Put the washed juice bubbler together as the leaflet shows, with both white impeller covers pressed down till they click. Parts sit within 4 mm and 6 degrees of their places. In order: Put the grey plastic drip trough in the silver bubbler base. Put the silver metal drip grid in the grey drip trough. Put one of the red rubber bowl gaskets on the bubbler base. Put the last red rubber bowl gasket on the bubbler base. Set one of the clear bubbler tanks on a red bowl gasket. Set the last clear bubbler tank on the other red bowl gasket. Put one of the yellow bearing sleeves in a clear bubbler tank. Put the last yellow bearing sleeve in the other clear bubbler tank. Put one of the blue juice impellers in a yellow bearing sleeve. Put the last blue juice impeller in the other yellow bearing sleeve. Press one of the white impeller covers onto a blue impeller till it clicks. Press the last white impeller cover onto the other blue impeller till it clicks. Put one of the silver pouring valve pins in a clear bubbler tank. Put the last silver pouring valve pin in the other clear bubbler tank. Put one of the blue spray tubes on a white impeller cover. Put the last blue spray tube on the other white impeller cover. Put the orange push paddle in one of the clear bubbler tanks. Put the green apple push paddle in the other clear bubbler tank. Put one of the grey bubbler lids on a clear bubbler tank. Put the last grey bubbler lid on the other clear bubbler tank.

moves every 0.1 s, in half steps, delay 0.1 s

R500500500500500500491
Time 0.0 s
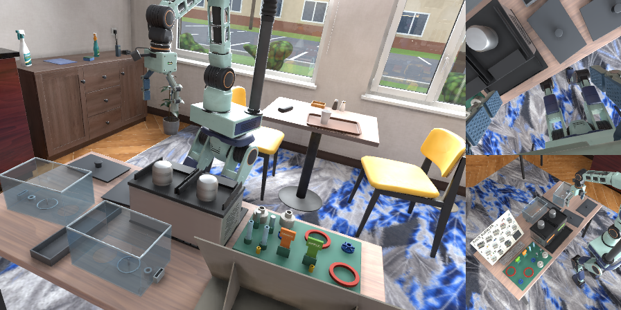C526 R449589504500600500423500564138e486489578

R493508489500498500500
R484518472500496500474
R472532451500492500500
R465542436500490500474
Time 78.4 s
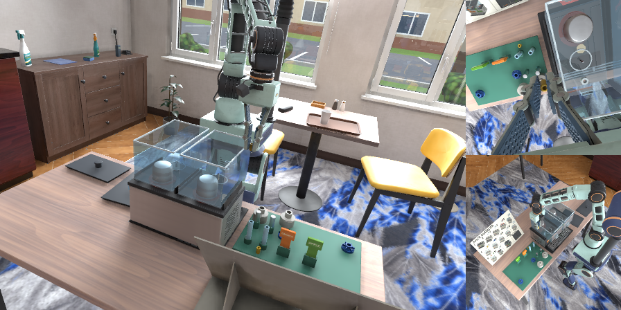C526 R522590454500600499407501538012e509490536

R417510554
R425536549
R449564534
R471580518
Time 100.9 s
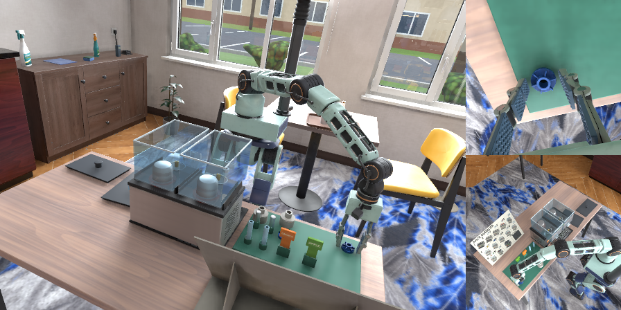C526 R619670443500600500407500537053e572561507

R500500500500500500460
R500500500500500500460
R500500500500500500460
R500500500500500500460
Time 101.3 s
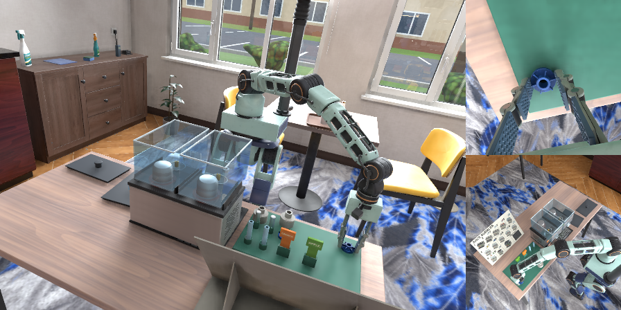C526 R619669443500600500407500537040e572561507

hold
hold
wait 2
R497476501
R489452503
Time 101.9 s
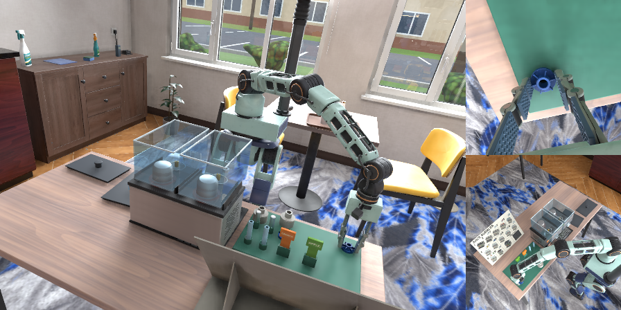C526 R619669443500600500407500537040e572560507

R466434506
R441432512
R425428515
R420428518e438418515
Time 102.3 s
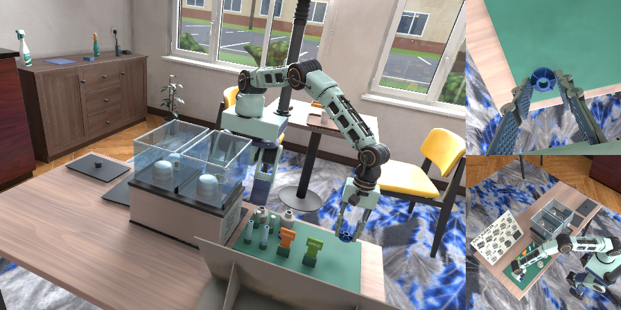C526 R610655445501600499407501537040e563541510

R418428517
R417430515
R419430515
R418430517
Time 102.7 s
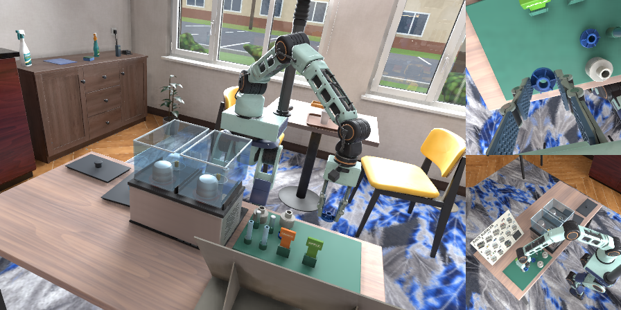C526 R592640449501600499407501537040e550525515

R418428517
R418428517
R417428515
R419428515
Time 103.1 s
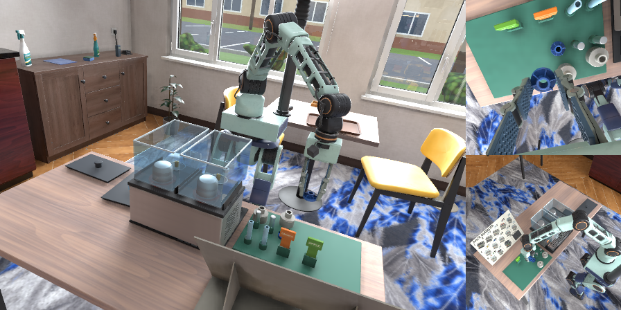C526 R574624452501600500407501537040e539512525

R418430517
R418428517
R418428517
R419430515
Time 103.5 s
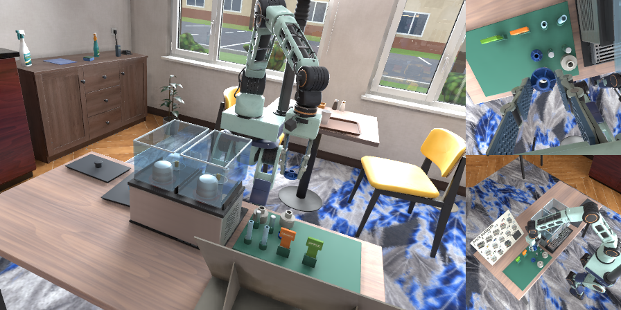C526 R557608456501600500407501537040e531504535

R417432515
R415436516
R410446518
R405458521
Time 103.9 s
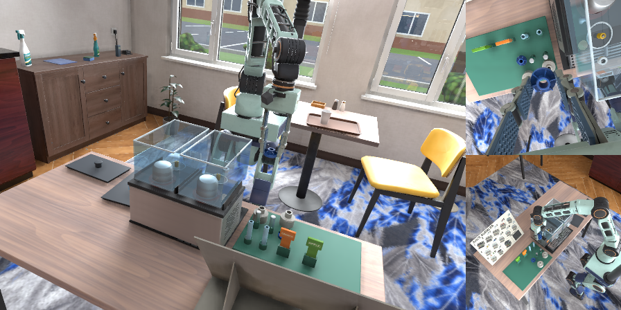C526 R538594460501600500407501537040e526498544

R398474521
R396492520
R403516518
R414538518
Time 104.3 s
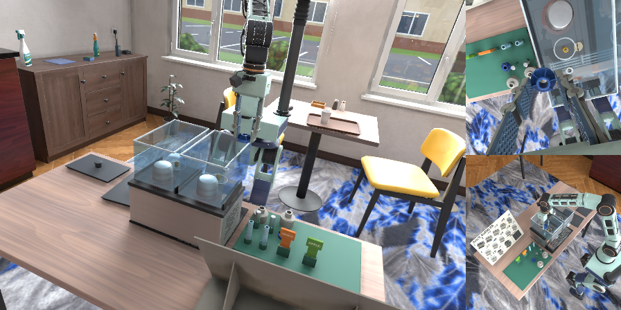C526 R516590464500600500407500537040e520497549

R444564511
R475580506
R491588501e481516475
R498586499
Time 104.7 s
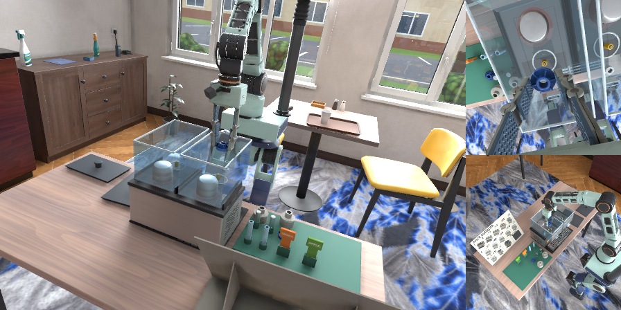C526 R506605466500600501407500537040e516500545

R500570500
R502548501
R500526500
R499514502
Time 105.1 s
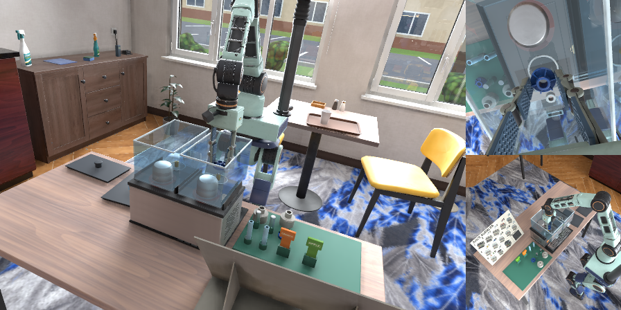C526 R506618466500600500407500537040e514502540

hold
hold
hold
R501506498498498499500
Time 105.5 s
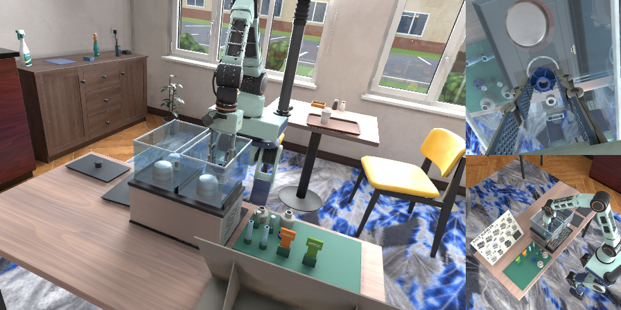C526 R505619467500600500407500537040e514503540

R501514498498496499500
R500516500500496500500
R498512499500496500500
R500510500500496500500
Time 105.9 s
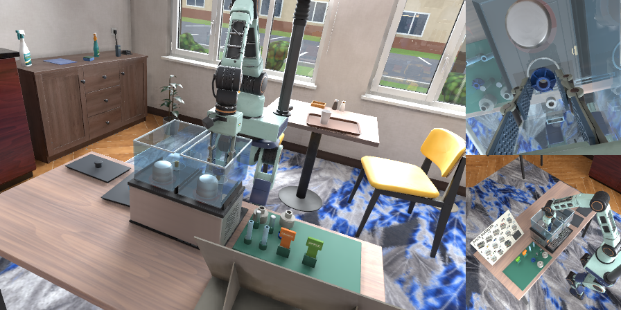C526 R505622466500600500406500535040e513503539

R500510500500496500500
R500510500500496500500
R499508502500496500500
R499504502
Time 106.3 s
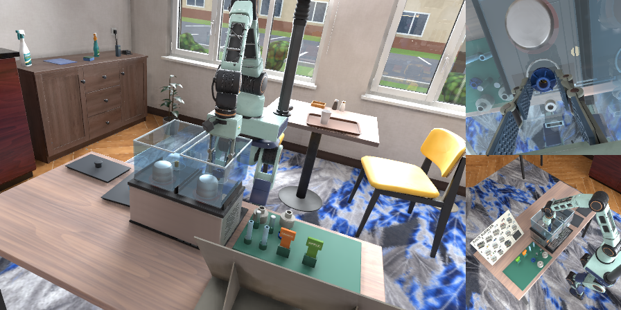C526 R505624466500600500405500532040e513504538

R500500500500498500500
hold
hold
R500510500
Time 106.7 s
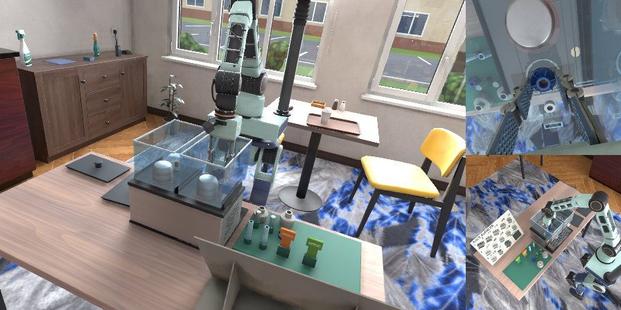C526 R505624466500600500405500531040e513504538

R500518500
R500518500
R500514500500500500512
hold
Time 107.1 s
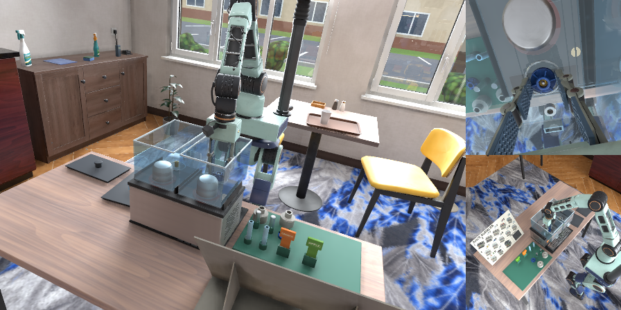C526 R505627466500600500405500531040e512505537

hold
R500500500
R500496500
R500478500
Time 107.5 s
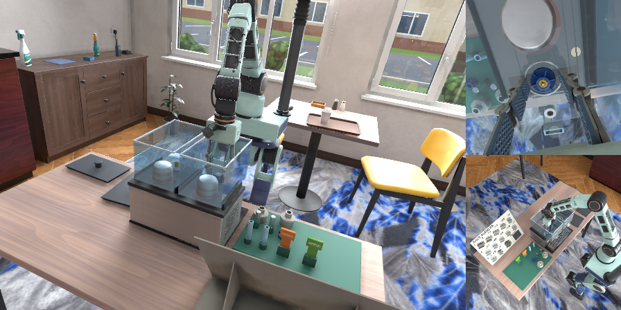C526 R505628466500600500405500531052e512505537

R500452500
R500426500
R500410500
R500402500
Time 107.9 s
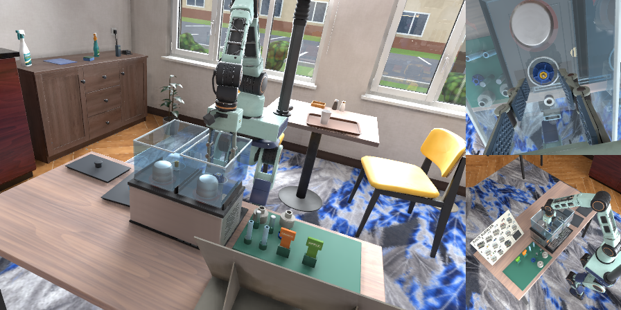C526 R505613466500600499405500531052e514501543

R504400499
R518406496500496500500
R537416491500492500500
R560440484502480501500
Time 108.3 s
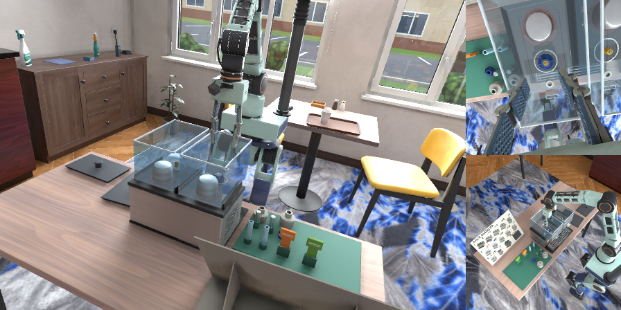C526 R509593465500600499404501528052e518496550

R580468480502470501500
R594492477502466501500
R597508475500466500500
R592528478500468500500
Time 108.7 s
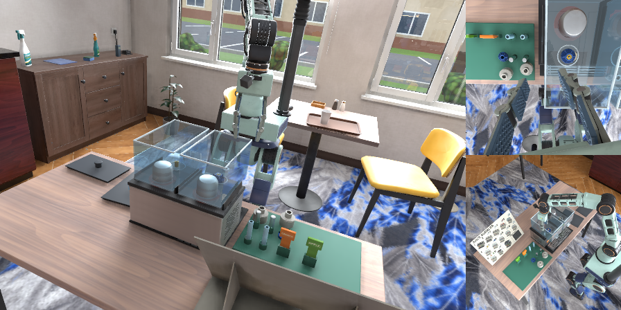C526 R528589461500600500400500504052e523498546

R585548480501470498500
R573570482501476498500
R556582485500482500500
R548590489500484500500
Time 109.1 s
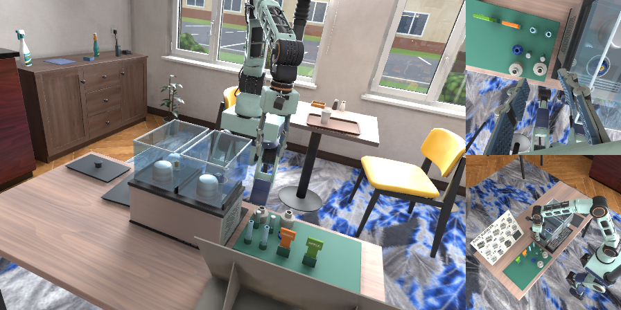C526 R544603457500600501401500486052e526503537

R546592490498484499500e502532456
R544592489498484499500
R546592490498484499500
R546590488498486499500
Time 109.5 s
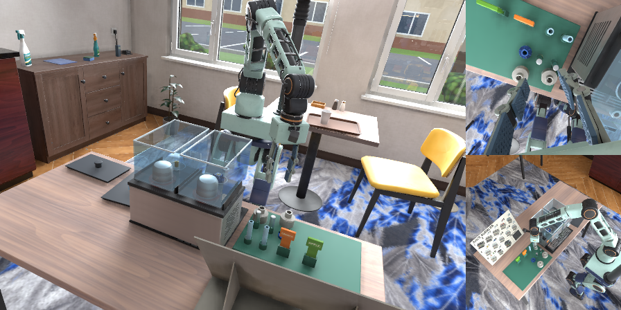C526 R554623454499600500404500473052e528511526

R544590489498486499500
R539588490498484499500
R539588492500482500500
R530584493
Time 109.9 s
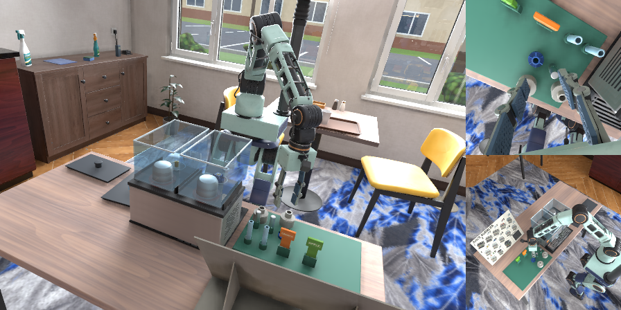C526 R563643452499600501407500462052e532522516

R518578496498496499500
R507562498
R503544499
R500522500
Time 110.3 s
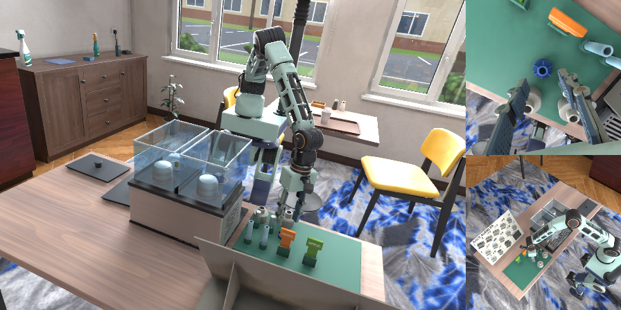C526 R566657452500600500408500461052e535530510

hold
hold
R500500500
R500504500
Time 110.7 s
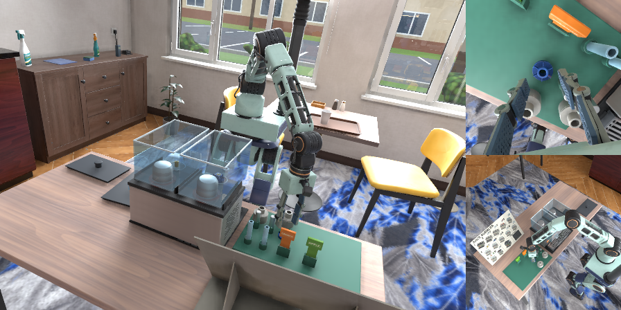C526 R566658452500600500408500461052e535530510

R501518498
R503534499
R503542499
R501540498
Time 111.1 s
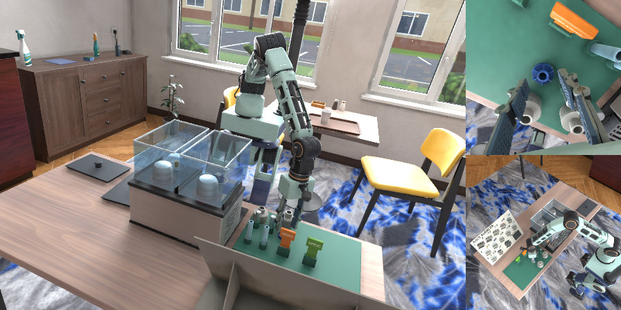C526 R566664452500600500408500461052e536534508

R500534500
R499526502
R500512500
hold
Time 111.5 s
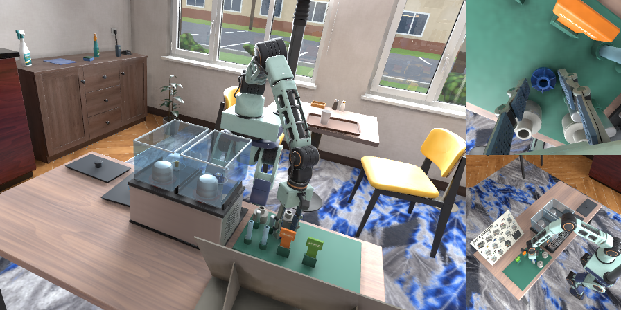C526 R566670452500600500408500461052e537537506

hold
R500500500500500500460
R500500500500500500460
R500500500501500498460
R500500500501500498460
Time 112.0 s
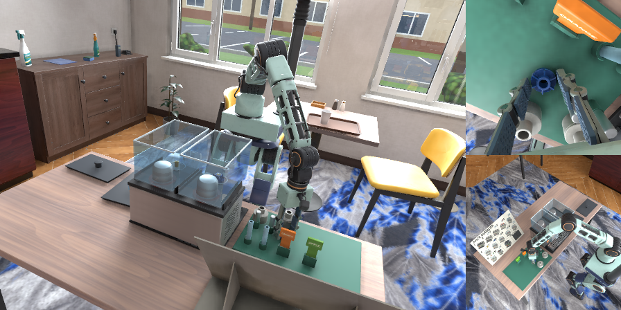C526 R566670451500600500408500461040e536537506

hold
hold
hold
hold
R500478500
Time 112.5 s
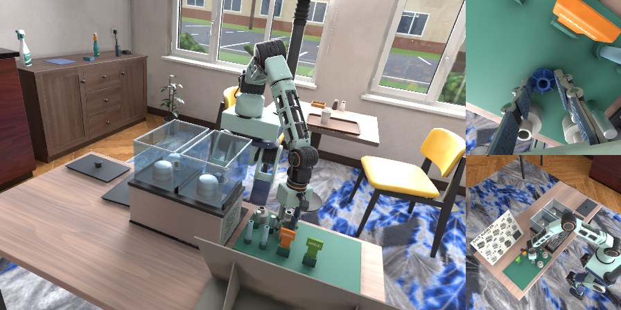C526 R566670451501600500408501461039e536537506

R500454500
R500428500
R497412501
R491400503502502501500
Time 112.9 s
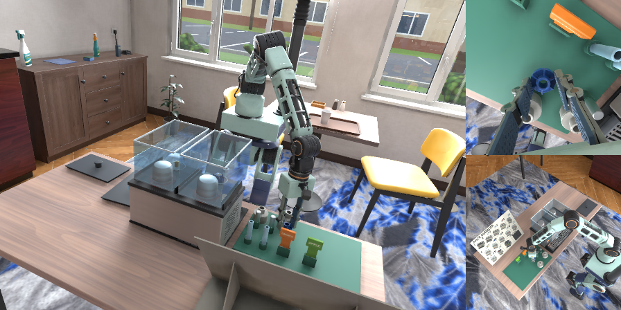C526 R566655451501600500408500461039e535528511

R478398508502504501500
R467400510500508500500
R458404511500510500500
R453406514502512501500e470452547
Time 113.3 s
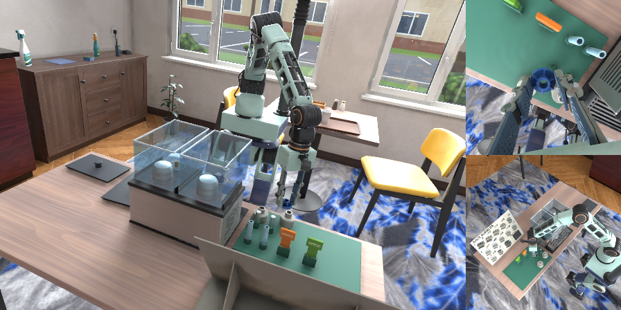C526 R559633454500600499406500466039e530515522

R451406515502512501500
R449406515502512501500
R451406515502512501500
R451406513502512501500
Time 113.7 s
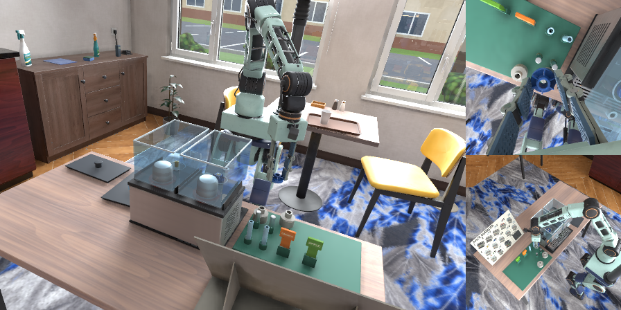C526 R548612457500600500403500474039e525505533

R449406515502512501500
R442410516502512501500
R432420520500512500500
R420440524500518500500
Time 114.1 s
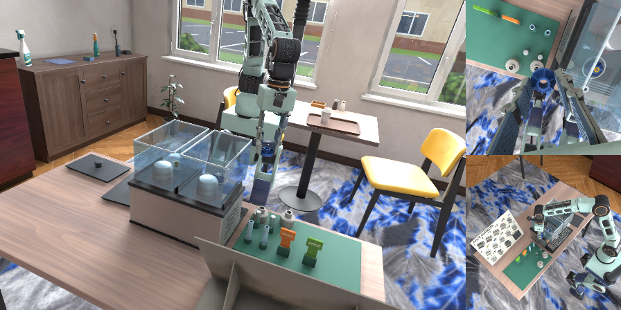C526 R536593461500600499401500483039e523498545

R408460528502522501500
R402482529502524501500
R399496530502524501500
R397502531500524500500
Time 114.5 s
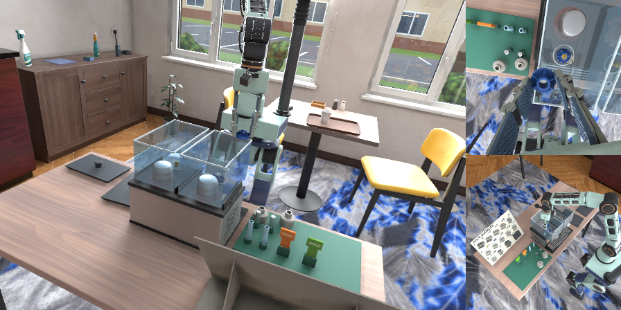C526 R515588467500600500400500501039e519495552

R394502532500524500500
R396504533499524502500
R397504531501524503500
R399504532502524501500
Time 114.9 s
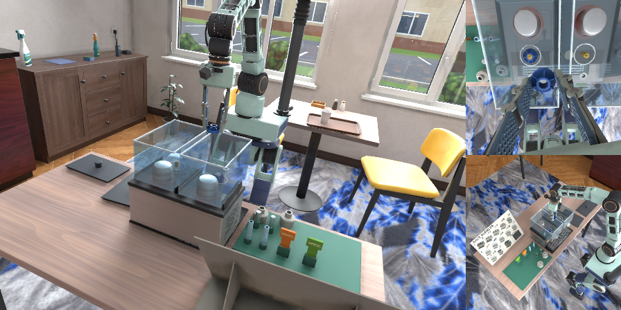C526 R492588474500600500402500519039e515495556

R399506530500524500500
R406522528499522502500
R422542525499520502500
R451564515501512503500
